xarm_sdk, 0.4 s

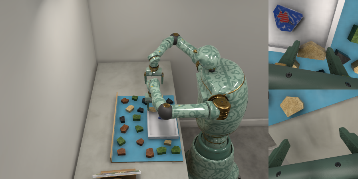R 447 -252 106, -1 0 -100, 100 -9 -1, 110. L 460 -2 66, 0 0 -100, 100 -6 0, 58. Base. Camera 518 1443 1379, 4 -78 -62, -100 -2 -4
right.set_servo_cartesian([446.5, -252.0, 105.5, -179.7, 0.3, 85.1])
right.set_gripper_position(850)
left.set_servo_cartesian([460.1, -1.7, 65.8, -179.8, 0.0, 86.7])
left.set_gripper_position(450)
base.move(0.0, 0.0, 0.0)

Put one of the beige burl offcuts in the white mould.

right.set_servo_cartesian([446.6, -251.9, 105.5, -179.7, 0.3, 85.1])
left.set_servo_cartesian([460.8, -1.6, 52.8, -179.8, 0.0, 86.6])
left.set_gripper_position(417)
base.move(0.1, 0.0, 0.0)
